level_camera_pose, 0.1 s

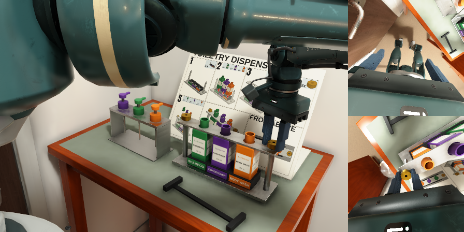R 230 353 625, 0 100 0, -60 0 80, 26. L -305 121 612, 0 100 0, 99 0 -12, 110. Base. Camera 1257, 0 42 91, 100 -1 0
R558588406500600500440500580026 L424530403500600500599500488110 B500500500

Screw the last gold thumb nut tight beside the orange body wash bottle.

R558588406500600500484500599020
